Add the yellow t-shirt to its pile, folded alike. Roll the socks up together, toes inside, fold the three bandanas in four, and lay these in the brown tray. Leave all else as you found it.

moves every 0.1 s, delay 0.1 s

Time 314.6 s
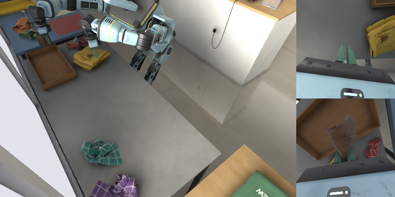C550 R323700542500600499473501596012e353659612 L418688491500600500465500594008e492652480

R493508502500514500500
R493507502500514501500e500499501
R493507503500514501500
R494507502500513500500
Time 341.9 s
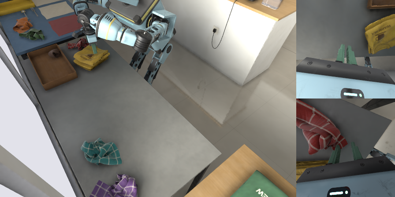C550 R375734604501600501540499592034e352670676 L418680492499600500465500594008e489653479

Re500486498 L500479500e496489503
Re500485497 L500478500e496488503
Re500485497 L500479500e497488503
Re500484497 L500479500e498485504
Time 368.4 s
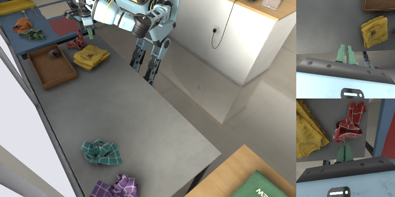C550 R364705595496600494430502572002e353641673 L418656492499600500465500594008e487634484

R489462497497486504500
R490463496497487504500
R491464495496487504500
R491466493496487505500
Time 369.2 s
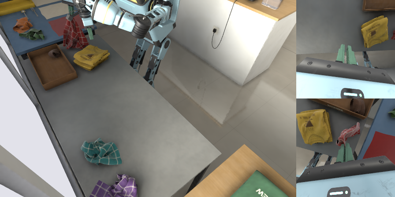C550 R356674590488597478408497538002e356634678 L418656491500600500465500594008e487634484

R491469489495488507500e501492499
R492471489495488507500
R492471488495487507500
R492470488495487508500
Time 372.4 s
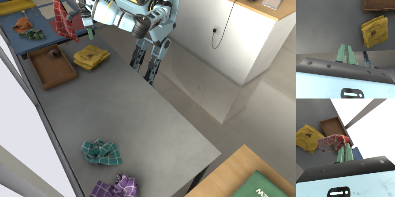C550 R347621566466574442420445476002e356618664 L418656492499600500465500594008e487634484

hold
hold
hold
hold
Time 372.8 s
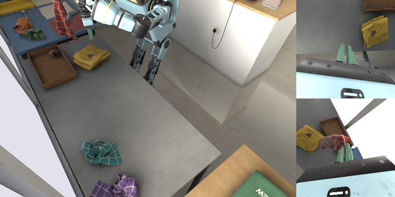C550 R347621566466574442420445476002e356618664 L418656492499600500465500594008e487634484

hold
hold
hold
hold
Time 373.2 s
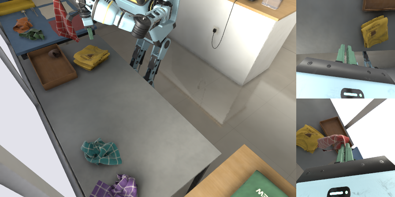C550 R347621566466574442420445476002e356618664 L418656492499600500465500594008e487634484

hold
hold
hold
hold
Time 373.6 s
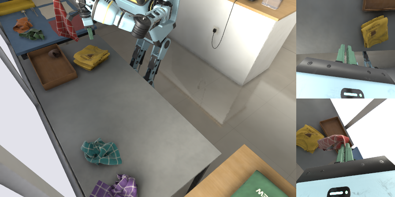C550 R347621566466574442420445476002e356618664 L418656492499600500465500594008e487634484

hold
hold
hold
hold
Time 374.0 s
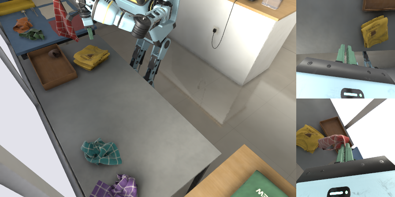C550 R347621566466574442420445476002e356618664 L418656492499600500465500594008e487634484

hold
hold
hold
hold
hold
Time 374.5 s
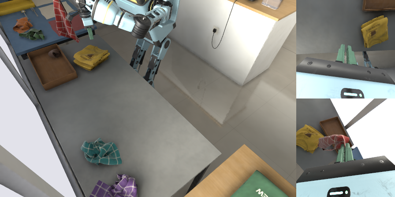C550 R347621566466574442420445476002e356618664 L418656492499600500465500594008e487634484

hold
hold
hold
hold
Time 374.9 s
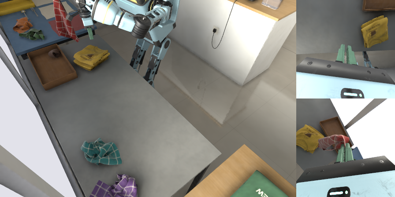C550 R347621566466574442420445476002e356618664 L418656492499600500465500594008e487634484

hold
hold
hold
hold
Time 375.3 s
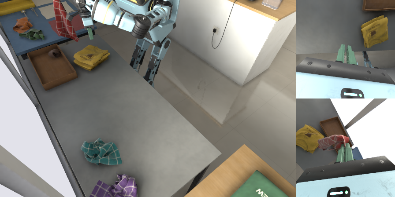C550 R347621566466574442420445476002e356618664 L418656492499600500465500594008e487634484

hold
hold
hold
hold
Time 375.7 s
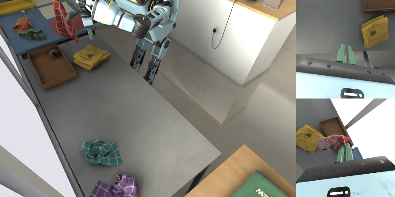C550 R347621566466574442420445476002e356618664 L418656492499600500465500594008e487634484

hold
hold
hold
hold
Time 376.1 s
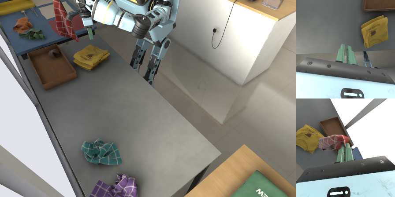C550 R347621566466574442420445476002e356618664 L418656492499600500465500594008e487634484

B500501500
B500504499
B501508498
B501512497
B501515497
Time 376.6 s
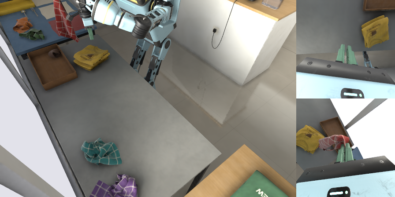C550 R348621565466574442420445477002e358618663 L418656490500600500466500594008e488634483

B501518497
B502521496
B502524495
R500500499 B502526494
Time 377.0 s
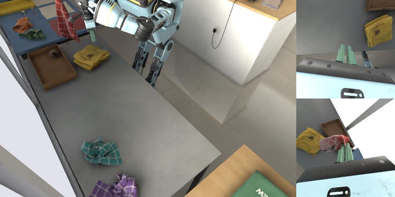C550 R353621560466574443419445478002e363618659 L423656485499600500467500594008e492634477

B502529494
B502531493
B503533493
B503535493
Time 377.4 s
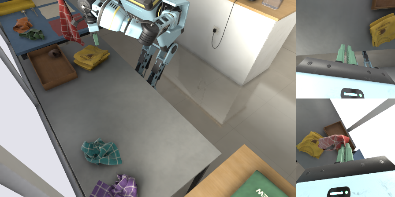C550 R360621553465574443419445479002e372618652 L429656476499600500468500595008e497634468

B503536492
B503537492
B503538492
B503539492
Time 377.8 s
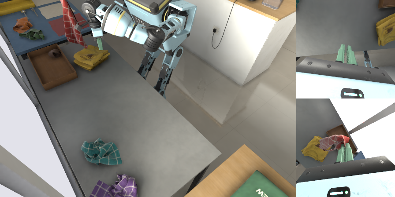C550 R370621544463574444418445481002e383618642 L436656466499600500471500596008e504634456

B503539492
B503539492
B503539491
B503538491
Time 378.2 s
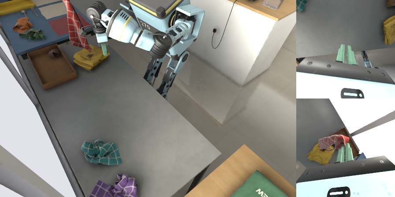C550 R379621534462574445418445483002e395618632 L444656454499600500473500596008e512634442

B503537492
B503536493
B502534493
B502532493
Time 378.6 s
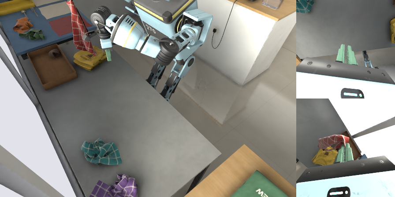C550 R388621524460574446418445485002e407618622 L450656443499600500475500597008e518634430

B502530494
B502528494
B502526494
B502523495
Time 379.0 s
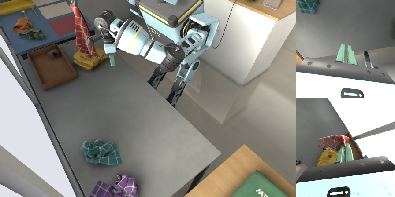C550 R395621517459574447417445486002e416618614 L456656434499600500477500597008e523634419

B502520496
B501517497
B501513497
B501510498
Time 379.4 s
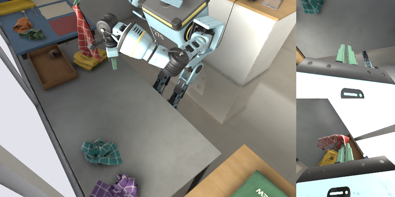C550 R399621511459574447417445487002e422618608 L459656428499600500478500598008e527634412

B501507498
hold
hold
hold
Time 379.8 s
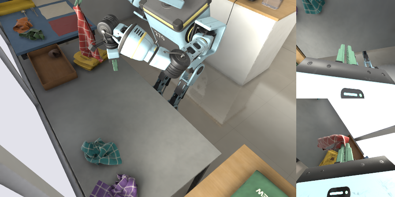C550 R400621510459574448417445488002e424618606 L460656426499600500479500598008e528634409

hold
hold
hold
R501500498 L501501499500501500537
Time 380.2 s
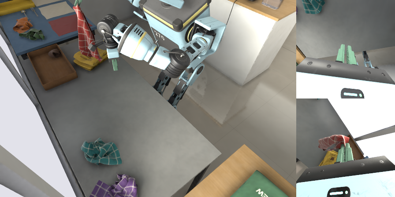C550 R400621510459574447417445488002e424618606 L460656426499600500479500598008e528634409

R502501497 L501501499500502501500e506496497
R505502493500499500500 L503502498500505502500e509494495
R508502490501498501500 L505503497500507502500
R510502486501497501500 L507504496501509502500e512496493
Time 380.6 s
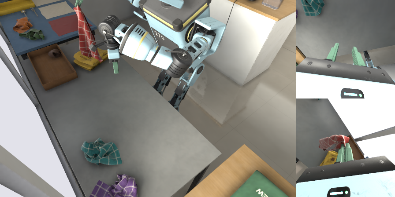C550 R402621508459574447417445487002e423617605 L461657426498600500484500599045e530633408

R511503483501497501500 L508506496501511503500e517495491
R513504482501496501500 L508505495500512503500e519495491
R513504482501496501500 L509506495500513503500e517495492
R513504482501497501500 L509506495501513503500e516500492
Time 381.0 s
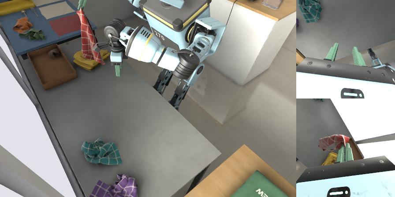C550 R407623501461575446419444482002e423615600 L464659424494600501501499600045e536632405

R513503482501497501500 L509506496501512504500e517505491
R513504481501497501500 L508506496501512504500
R512504481501496501500 L509507495501513503500
R512502482501496501500 L508505495500513503500
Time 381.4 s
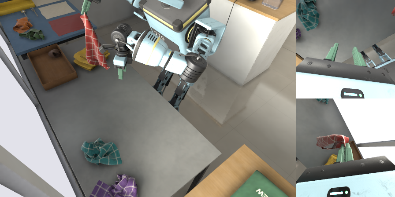C550 R413624493462575446421443477002e422613593 L468662422489599504520499598045e543633401

R513504482502497501500 L508507495500512503500
R513504481501497501500e501492484 L508506496501512503500
R513504481501497501500 L509506495501512503500
R513504482501496501500 L509506495501513504500
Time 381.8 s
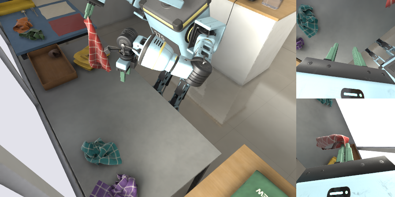C550 R418626485464576445423443472002e422611586 L472664420485599507538500592045e549636399

R513505482501496501500 L509507496501513504500
R513503482501496501500 L509506496500512503500
R513503482501497501500 L509506496500512503500
R512503482501497501500 L508506496500512503500
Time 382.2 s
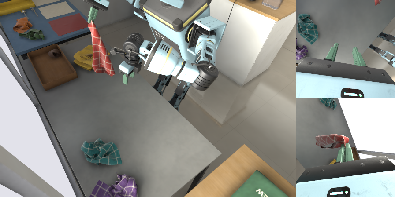C550 R424628477466576445425442467002e422609578 L476667418482598510555502584045e556640397

R512503483501497501500 L508505496501512503500
R510503485501497501500e503496486 L507505496501510503500
R508503488e504495489 L506504497500508502500
R506502492500498500500 L504503499500506501500
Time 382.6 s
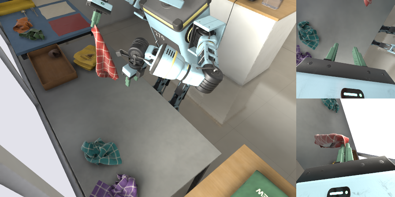C550 R429629470467576445428442463002e423608571 L479670417479597514568504574045e561643396

R504501496 L502502499500503501500
hold
hold
hold
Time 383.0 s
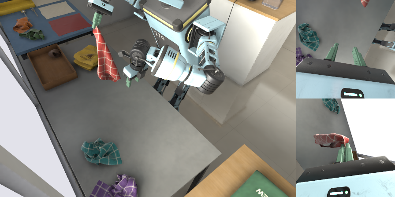C550 R431629468468576444428442462002e424607569 L480670416479597515571505571045e563644395

hold
R500500500501500500500
hold
hold
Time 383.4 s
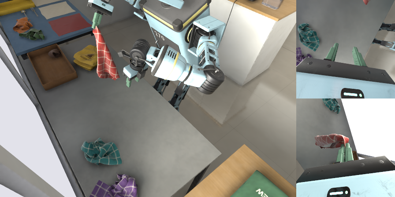C550 R431629468468577445428442462002e424607569 L480670416479597515571505571045e563644395

hold
hold
hold
hold
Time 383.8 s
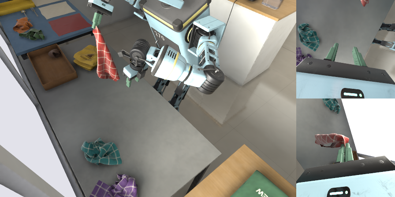C550 R431629468468577445428442462002e424607569 L480670416479597515571505571045e563644395

hold
hold
hold
hold
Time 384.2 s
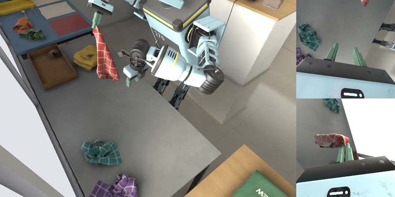C550 R431629468468577445428442462002e424607569 L480670416479597515571505571045e563644395

hold
hold
hold
hold
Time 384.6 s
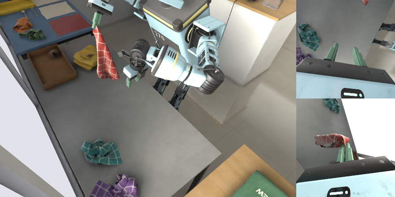C550 R431629468468577445428442462002e424607569 L480670416479597515571505571045e563644395

hold
hold
hold
hold
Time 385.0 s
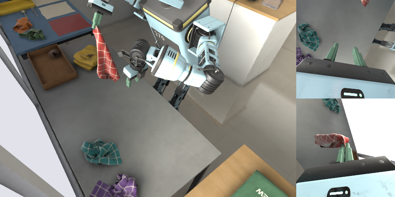C550 R431629468468577445428442462002e424607569 L480670416479597515571505571045e563644395

hold
hold
hold
hold
R500500499500499501500 L501500499500501500500
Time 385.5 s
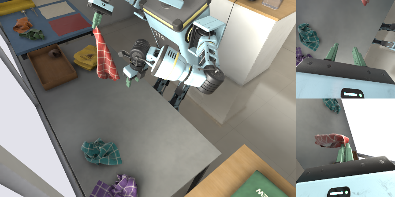C550 R431629468468577445428442462002e424607569 L480670416479597515571505571045e563644395

R502501498500498501500 L501500497
R504502497501496500500 L502501495500502500500
R505502496501494500500 L502501492500502500500
R507502494501493501500 L503501489500503500500
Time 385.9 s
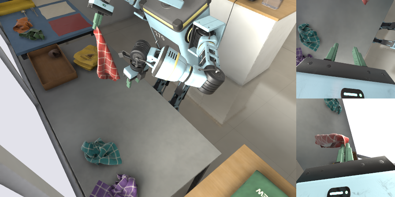C550 R432630467470577444430442458002e424607568 L480670415479597515572505569045e563644395

R508503493502491502500 L504502487500504500500
R509503493502490502500 L504502486500504500500
R510503493502489501500 L504502486500504500500
R510504493502489501500 L504502486500504500500e504498500
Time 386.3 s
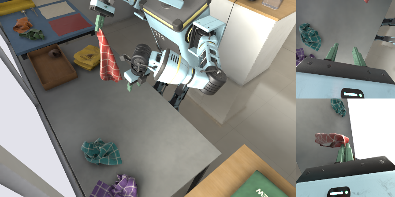C550 R435631464475578442438441448002e424608566 L482671409480597516576505565045e565645395

R509504492502490501500 L504503486500504500500e505498500
R509503492502490502500 L504502486500504500500
R509505493502489501500 L504503486500504500500
R510503493502489501500 L503502485500504500500
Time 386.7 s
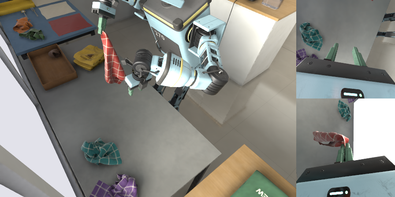C550 R440633461483579441449442437002e423610563 L484672403481597518580504560045e567645395

R509503493502490501500 L504502485500504500500
R509504493502490502500 L504502486500504500500
R510504493502490502500 L504502486500504500500
R510503493502489501500 L504502486500504500500
